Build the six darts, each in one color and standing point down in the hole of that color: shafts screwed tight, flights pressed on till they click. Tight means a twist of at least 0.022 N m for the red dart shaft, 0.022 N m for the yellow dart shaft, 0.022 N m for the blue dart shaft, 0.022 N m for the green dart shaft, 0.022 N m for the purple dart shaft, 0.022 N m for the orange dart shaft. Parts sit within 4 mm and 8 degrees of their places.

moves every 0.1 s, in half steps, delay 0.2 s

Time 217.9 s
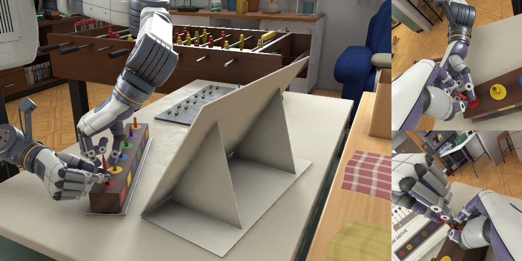C524 R454594410594527519519500402000t515536625i516555626m506545565r490542558l478541552e323597427 L456585410501600501597498523005t515467625i515439626m506456574r490460566l478461560e473526491

L500498500496412501500
L500498502498426500500e515440532
Re500500502 L500500500498436500500
L500500500498438500500
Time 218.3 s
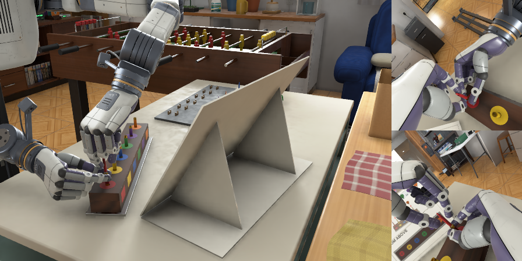C524 R454594410594527519519500402000t515537625i516555626m506545565r490542558l478541552e323597427 L456585410501600500558499581005t515467625i515439626m506457574r490460566l478461560e480520507

L498498500498440502500e501472506
L498502502500438502500e504520511
Re500500498 L502500500500436500500e504548509
L502500500500432498500e500554502
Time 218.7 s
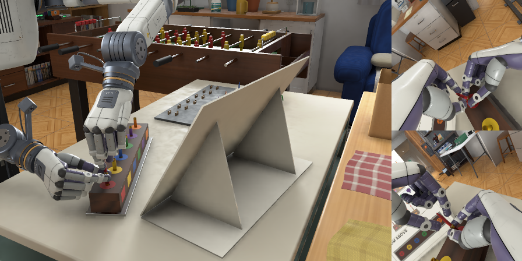C524 R454594410594527519519500402000t515537625i516555626m506545565r490542558l478541552e323597428 L456585410501600500517500599005t515467625i515439626m506457574r490460566l478461560e481509509

Rt500508497i501494498r499501499e500502502 L502500500500418498500
L500500498498402500500
L500498498498392500500
L498502500500386500500
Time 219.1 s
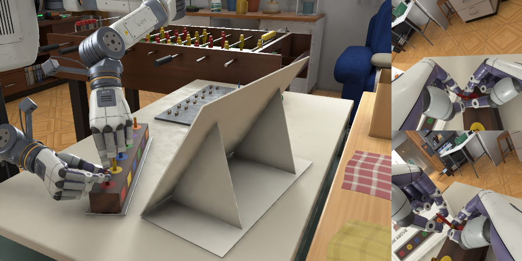C524 R454594410594527519519500402000t515537625i516555626m506545565r490542558l478541552e323598427 L456585411500600501468499595005t515467625i515439626m506457574r490460566l478461560e481519508

L500500500502382498500
L498500498502382498500e445526403
L496502501502382500500e442514408
L496502501502384500500e441484410
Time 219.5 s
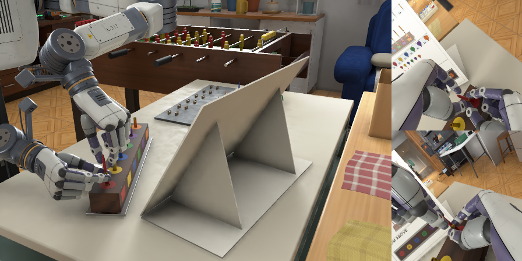C524 R454594410594527519519500402000t515537624i516555626m506545565r489543557l478541552e323597428 L456585410500600499410500543005t515467625i515439626m506457574r490460566l478461560e474525494

L498500500502384500500e440470416
L500496500502388500500e443486430
L498498500502422502500
hold
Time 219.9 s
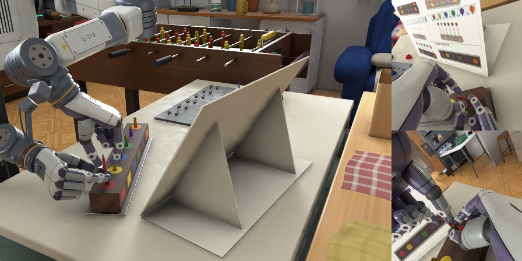C524 R454594410594527519519500402000t515537624i516555626m506545565r489543557l478541552e323597428 L456585410501600499407500463005t515467625i515439626m506457574r490460566l478461560e463524477

hold
L500500502500500500500
hold
hold
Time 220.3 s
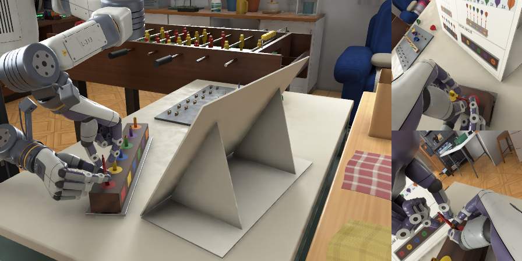C524 R454594410594527519519500402000t515537624i516555626m506545565r489543557l478541552e323597428 L456585411500600500425500434005t515467625i515439626m506457574r490460566l478461560e458525471

L500500498
L499500496
hold
hold
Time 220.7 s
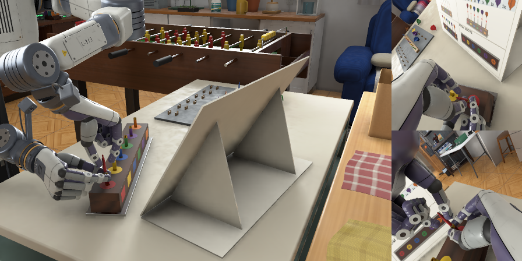C524 R454594410594527519519500402000t515537624i516555626m506545565r489543557l478541552e323597428 L456585411501600500425500434005t515467625i515439626m506457574r490460566l478461560e458525471

hold
L498500500
L496500499
hold
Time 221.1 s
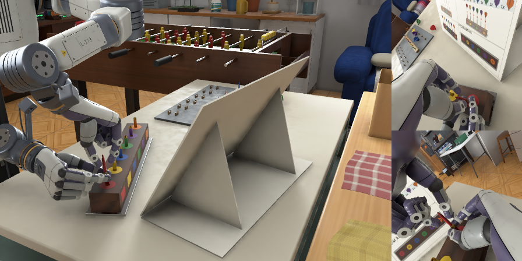C524 R454594410594527519519500402000t515537624i516555626m506545565r489543557l478541552e323597428 L455585410500600500425500434005t515467625i515439626m506457574r490460566l478461560e458525471

hold
hold
Lt500494500i501506500
hold
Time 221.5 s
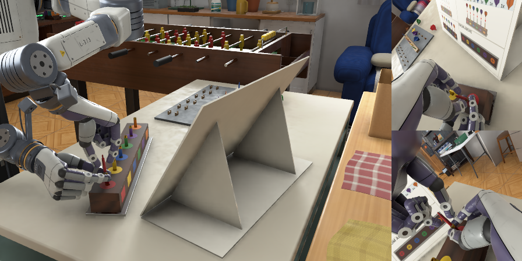C524 R454594410594527519519500402000t515537624i516555626m506545565r489543557l478541552e323597428 L455585410500600500425500434005t515467625i515439626m506457574r490460566l478461560e458525471

Lt500494500i501506500
Lt500494500i501506500
Lt500496499i500504499
Lt501492497i501508497m500500498r500500498l500500498
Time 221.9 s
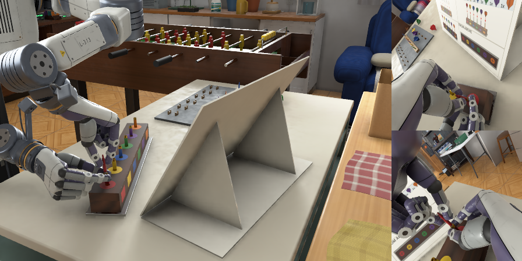C524 R454594410594527519519500402000t515537624i516555626m506545565r489543557l478541552e323597428 L455585410500600500425500434000t515463625i516444626m506457574r490460566l478461560e458525471

R502500500 L500502500500524500500t502489495i502511495m500500497r500500497l501500497
L500502500500568500500i502510496m500500497e529454523
L502500502500602500500t501488496i502512496m500500497r500500497l501499497
L502500502502616500500m500500497r500500497
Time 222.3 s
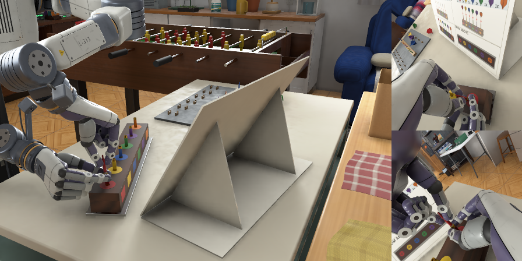C524 R454594410594527519519500402000t515537624i516555626m506545565r489543557l478541552e323597428 L455585410500600500418500443000t515461624i517446626m506457572r490460564l479461558e459524472

Rt501506499 L500500502502616500500m500500497l501500498
Rt501504499i501495498m500500501r500499501l501500501 L502500500500616500500m500500497r500500497l500500498
Ri501496499m500499502r500499502l501499502 L502500500500618502500e553474589
L500500500500616502500m500500497r499500497l500500498
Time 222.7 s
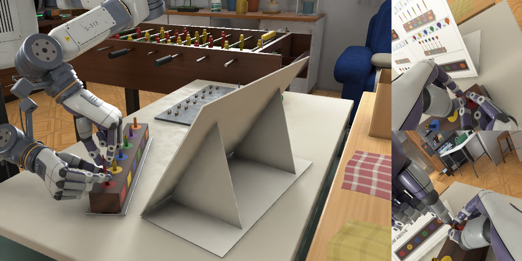C524 R455594410594527519519500402000t515537624i516555626m506545565r489543557l478541552e323597428 L455585410501600500402501520000t515461624i516446626m506457569r491460561l479460555e469515482

Rm500499502r500500502 L500500500500612500500e535478579
R500500500 L502500498498608500500m500500497r500499498l500499498
L502500498498598502500
L502500500500580502500e508476529
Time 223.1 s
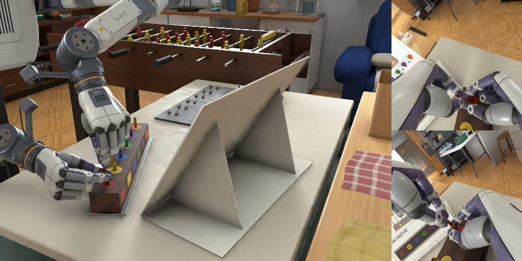C524 R455594410594527519519500402000t515537624i517555626m506544567r490542560l479540554e323597428 L455585410502600501449500586000t515461624i516446626m506456566r490460558l479460553e478510499

L502500500500566502500m500499498r499499499l500499499
L502500498500558502500
Ri500495498 L502500498498556502500
L502500498498556500500r500498499
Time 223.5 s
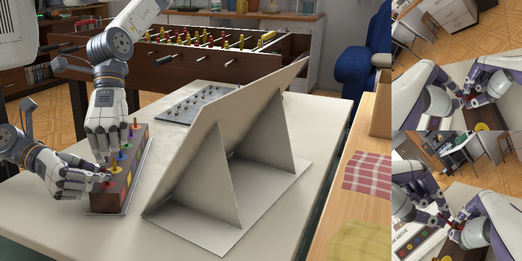C524 R455594410594527519519500402000t515537624i517555626m506543568r490542560l479540554e323597428 L455585410501600501502499600000t515461624i516446626m506456563r490459557l478459551e480505506

L502500498500558500500e508570509
L500500498500560500500e503588504
Re498496498 L500500500500564500500e494592493
L500500500500578500500
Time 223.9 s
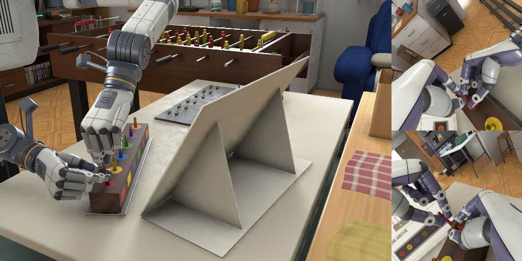C524 R455594410594527519519500402000t516537624i516555625m506544568r490542560l479540554e324597428 L455585409501600500541499591000t515461624i516446626m506455563r490457556l478459551e481511507

L500502500500596500500
L498504498500608500500
L500500498502612500500
L498500498502618498500
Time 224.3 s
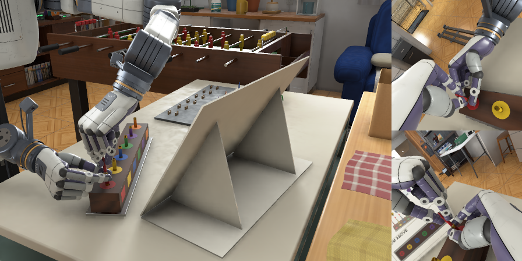C524 R455594410594527518519500402000t516537624i516555625m506544568r490542560l479540554e323597428 L455585410500600500585500553000t515461624i516446626m506455563r490457556l478459551e478527502

L498500500502612498500e429484392
L500498500502576498500
L500498500502532498500
L502500500502506498500
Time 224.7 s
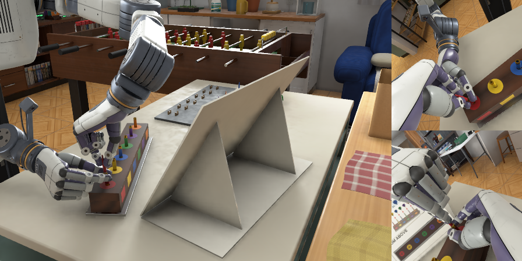C524 R455594410594527518519500402000t516537624i516555625m506544568r490542560l479540554e323597428 L455585410500600499599500485000t515461625i516446626m506455563r490457556l478459551e466528481

hold
hold
hold
Rt499505499m500500499r500500499
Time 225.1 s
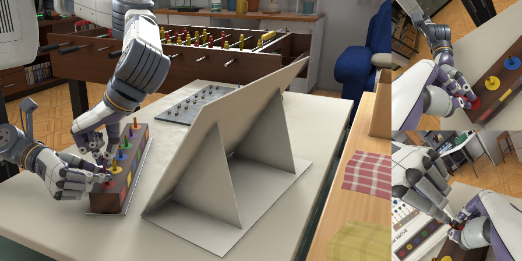C524 R455594410594527518519500402000t516537624i516555625m506544568r490542560l479540554e323597428 L455585410500600500596500471000t515461625i516446626m506455563r490457556l478459551e463527476

hold
hold
L502500500
hold
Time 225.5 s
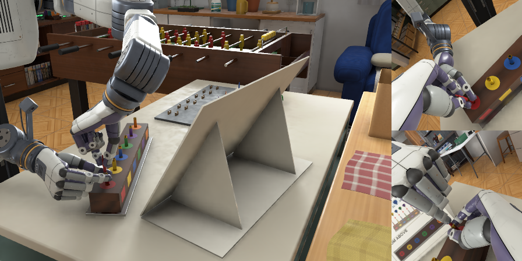C524 R455594410594527519519500402000t515537624i516555625m506544567r490542560l479540554e323597428 L455585410500600500596500471000t515461625i516446626m506455563r490457556l478459551e463527476

hold
hold
Lt501494498i501506498
Lt500499500i500501500
Lt500502500i500498500
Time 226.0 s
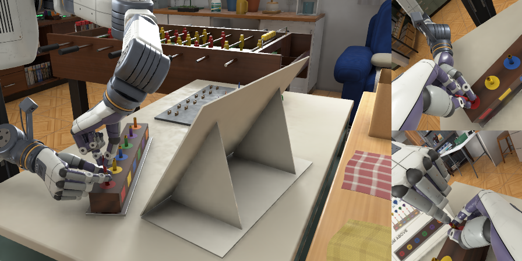C524 R455594410594527519519500402000t515537624i516555625m506544567r490542560l479540554e323597428 L455585410500600500596500471000t515461625i516446626m506455563r490457556l478459551e462527476

Lt500504500i500497500
Lt500506500i499494499m500500502r500501502l500501501
Li499494499m500501505r500502504l500501503
Lt500502500i499496499m500501504r500503505l500501503
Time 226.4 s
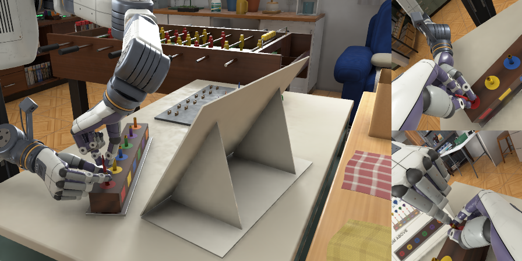C524 R455594410594527519519500402000t515537624i516555625m506544567r490542560l479540554e323597428 L455585410500600500596500471000t515464625i516443626m506455563r490457556l478459551e462527476

Li500499500m500501507r500501506l501501506
L500500500500480500500m500500504l500500504
L500500500500436500500m500499504r500500504l500500503
Ri501496499 L502500502498400500500m500500502l500500502e569508598
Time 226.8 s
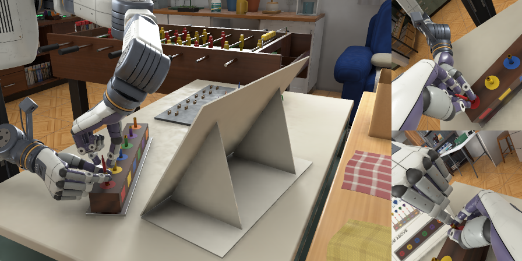C524 R455594410594527519519500402000t515537624i516555625m506544567r490542560l479540554e323597428 L455585409501600500596499472005t515467625i516438625m506457569r490460562l478460556e462527476

Rm500500501r500500501 L502500502498384500500m500500502r500500502
L500498502498386500500m500500502
L500498500498396500500m500500502r500500501l501500501e541482592
Ri500495498 L500498500498404500500e533454569
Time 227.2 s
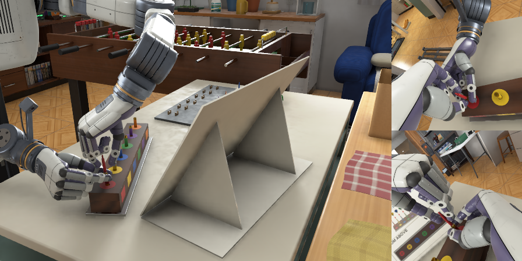C524 R455594410594527519519500402000t515537624i517555626m506544567r490542560l479540554e323597427 L455585410501600501592499539005t515467625i516439625m506457572r490460565l478460558e473528493

L500500500498414500500
Rm500500499 L500500500496424501500l500501501
Rr500500499 L500500500498430500500
Re500498500 L498500502498432500500e504472511
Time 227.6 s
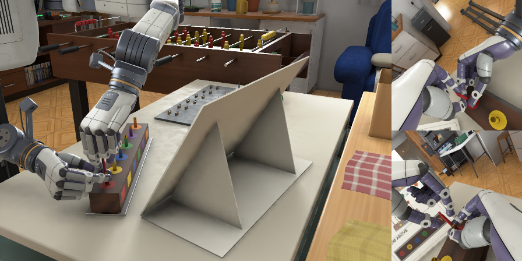C524 R455594410594527519519500402000t515537624i516555625m506544568r490541560l479540554e323597427 L455585410501600501549499587004t515467625i516439625m506457574r490460566l479460559e480521507

L498500500498430500500
L498500500498428500500
L500498500500426500500
L500500500500412500500
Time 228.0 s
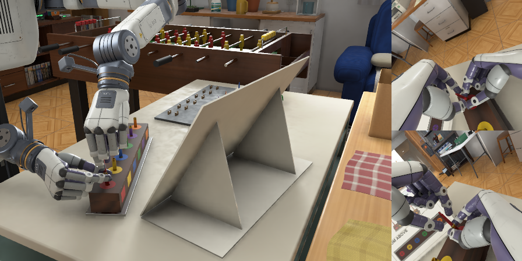C524 R455594410594527519519500402000t515537624i516555625m506544567r490541560l479540554e324597427 L455585410501600500501500600004t515467625i516439625m506457574r490460566l479461560e481515510

L502498498500398500500
L502500498500390500500
L500500498500384498500e465522417
L498500500500382498500
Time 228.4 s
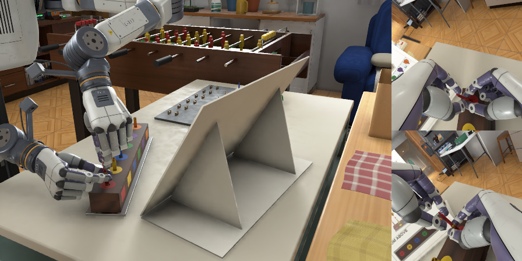C524 R455594410594527519519500402000t515537624i516555625m506544567r490541560l479540554e324597427 L455585410500600500441500581004t515467625i516439625m506457574r490460566l479461560e480519505

L498500500500382500500e446528409
L498502502502382500500e441524412
L498502502504384499500e439494415
L496500501502382500500e439488421
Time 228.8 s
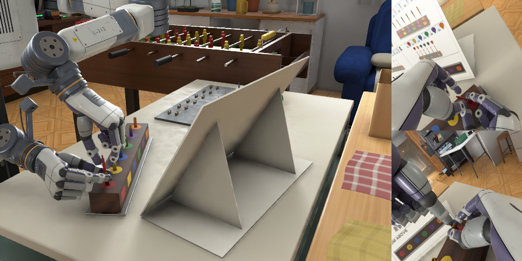C524 R455594410594527519519500402000t515537624i516555625m506544567r490541560l479540554e324597427 L455585410500600498401500511004t515467625i516439625m506457574r490460566l479461560e471524488

L498498498502388500500
L496500501502428502500e461512461
Rt499506498i501494499
Ri501495499 L500500502500496500500
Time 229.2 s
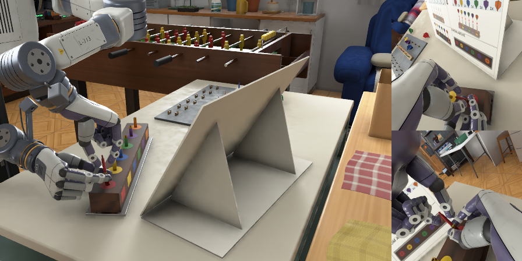C524 R455594410594527519519500402000t515537624i516555625m506544567r490541559l479540554e324597428 L455585410501600499422500437004t515467625i516439625m506457574r490460566l479461560e460525473

Rt500505498
hold
hold
hold
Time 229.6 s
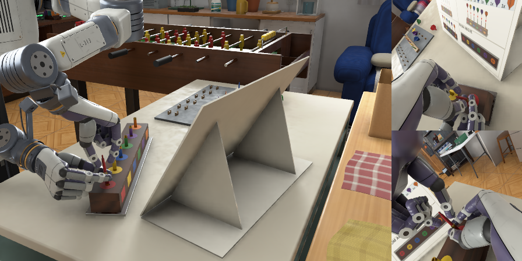C524 R455594410594527519519500402000t515538624i516555626m506544567r490541559l479540554e323597428 L455585410501600500425500433004t515467625i516439625m506457574r490460566l479461560e458525471

hold
hold
L498500498
hold
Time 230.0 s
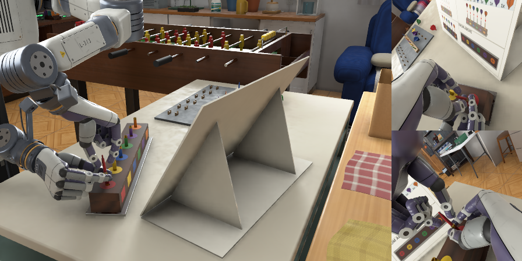C524 R455594410594527519519500402000t515537624i516555626m506544567r490541559l479540554e323597428 L455585410501600500425500434004t515467625i516439625m506457574r490460566l479461560e458525471

hold
hold
L502500502
R500500500 L505500503
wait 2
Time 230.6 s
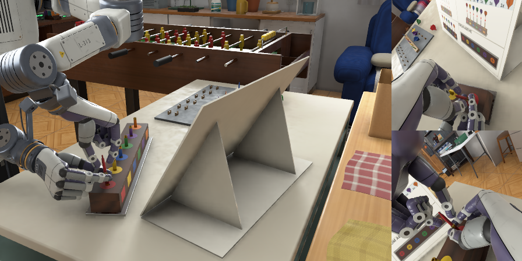C524 R455594410594527519519500402000t515537624i516555626m506544567r490541559l479540554e323597428 L455585410501600500425500434004t515467625i516439625m506457574r490460566l479461560e458525471

hold
L498500498
hold
L496500499
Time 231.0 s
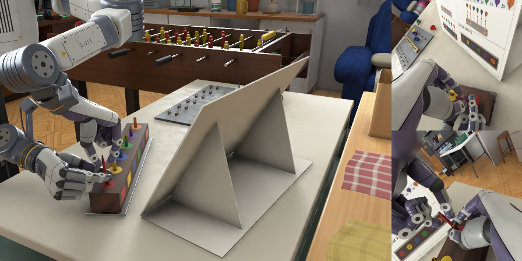C524 R455594410594527519519500402000t515537624i516555626m506544567r490541559l479540554e323597428 L455585410501600500425500434004t515467625i516439625m506457574r490460566l479461560e458525471

hold
hold
hold
Lt500494500i500505500
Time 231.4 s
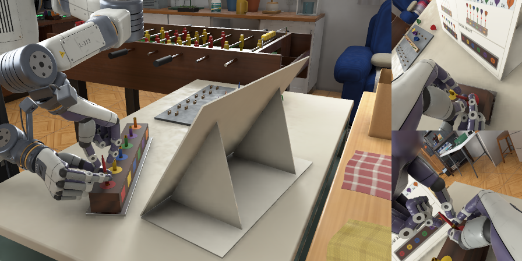C524 R455594410594527519519500402000t515537624i516555626m506544567r490541559l479540554e323597428 L455585410501600500425500434004t515467625i516439625m506457574r490460566l479461560e458526471

hold
Lt500494500i500505500
Lt500494500i501505500
Lt500500499i501505500
Lt500496499i500503499
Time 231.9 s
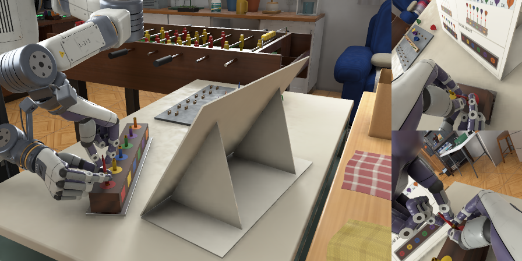C524 R455594410594527519519500402000t515537624i517555626m506544567r490541559l479540554e323597428 L455585410501600500425500434000t515462625i516444626m506457574r490460566l479461560e458526471

Lt501491497i501507497m500500499r500500499l500500498
Lt501486496i501509496m500500497r500500497l501500497
hold
Li502510496m500500497r500500497l501499497
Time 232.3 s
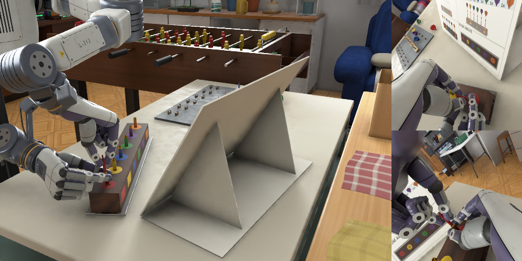C524 R455594410594527519519500402000t515537624i516555626m506544567r490541559l479540554e323597428 L455585410501600500425500434000t515461625i516445626m506456573r490460566l478461559e458526471

L502500500500524500500m500500497r500500497e512486510
R500500500 L502498500500568500500t502489496m500500497l501500498e532454524
L504498501500604500500m500500497r500500497l500500498e551438547
L502500502502616500500
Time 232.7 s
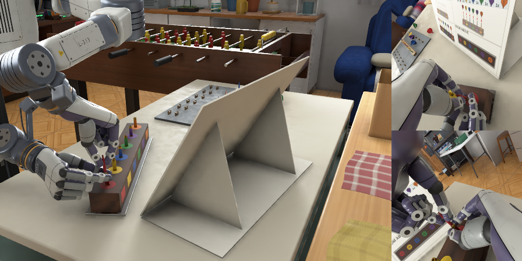C524 R455594410594527519519500402000t515537624i516555626m506544567r490541559l479540554e324597428 L455585410501600500418500443000t514460625i516445625m506456569r490460562l479460556e458525471

L502500502502616500500m500500497r500500497l500500498
L502500500500616500500
L502500500500616502500m500500497r500499498l500499498
L502498500500616502500e545480587
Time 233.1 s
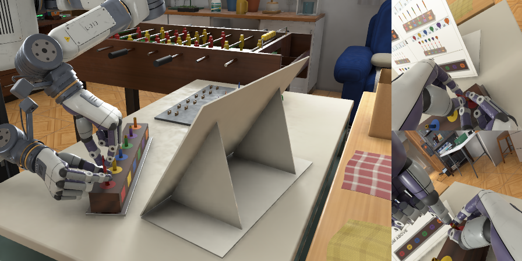C524 R455594410594527519519500402000t515537624i516555626m506544567r490541559l479540554e324597427 L455585410501600500402501521000t515460625i517445625m506456566r490460559l479460553e469515482

L502498498500614500500
L500500498498608500500m500499498r499499499l500499499e526478568
L500500498498596502500
L500498498498580502500
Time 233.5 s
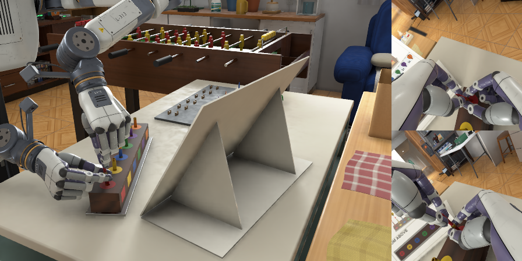C524 R455594410594527519519500402000t515538624i516555626m506544567r490541559l479540554e324598427 L455585410502600501449500586000t515460624i517445625m507456564r490459557l479459552e478511500

L500500498498566502500r500499499
L502500500500558502500
L502498498500558500500
L500500498500558500500
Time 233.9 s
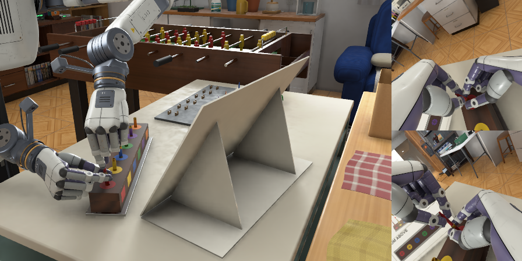C524 R455594410594527519519500402000t515538624i516555626m506544567r490541559l479540554e324597427 L455585410501600500501500600000t514460624i517444625m507455563r490458556l478459551e480506507

Re500498500 L500500498500560500500e506570509
L500498498500560500500e502590508
L500500500500566500500
L498500500500580500500
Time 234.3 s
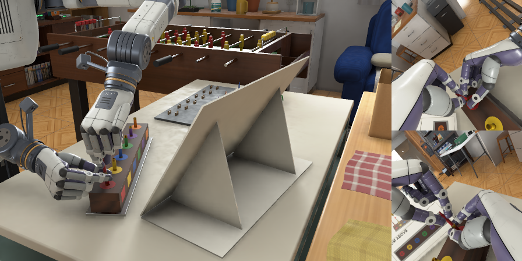C524 R455594410594527518519500402000t515538624i516555626m506544567r490541559l479540554e324597427 L455585410501600500541499591000t515460624i517445625m507455563r490458556l478459551e481512508

L498500498500594500500
L498500498500606500500
L498500498502612500500e450510398
Ri501493498 L498500500502618500500
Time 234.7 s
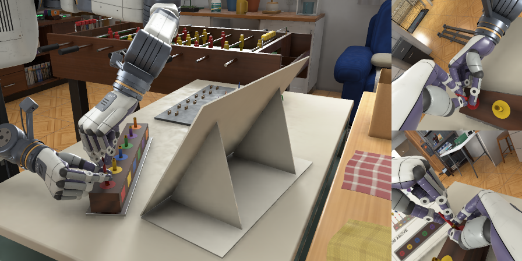C524 R455594410594527518519500402000t515538624i517555626m506544567r490541559l479540554e323596428 L455585410501600500585500553000t515460624i517445625m507455563r490458556l478459551e478525502

Rt500504499i500494498l500500499 L498498500502614500500
L498498500502576500500
Ri501495498 L498498500e474488464
Ri501496498
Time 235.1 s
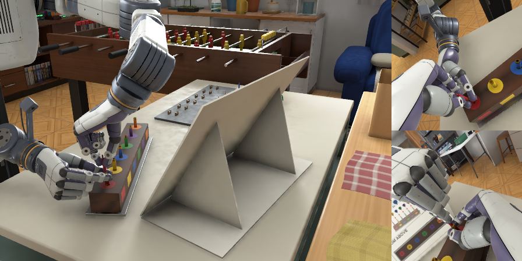C524 R455594410594527518519500402000t515537624i516554626m506544567r490541559l479540554e324597427 L455585409499600499597501477000t515460624i517445625m507455563r490458556l478459551e466527481

hold
Lt502490497i501508497r500499500
Lt501496499i500503499
Lt500501500i500499500r500501500
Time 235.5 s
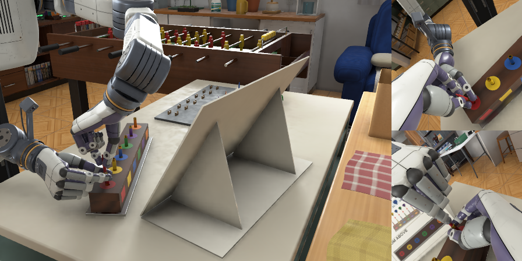C524 R455594410594527518519500402000t515537624i517554625m506544567r490541559l478540553e324597427 L455585410500600500596500471000t515461625i517445625m507455563r490458556l478459551e463526476

Lt500503500i500497500r500501500
Lt500505500i500495500
hold
Lt500504500i499498500m500500501r500500501l500500501
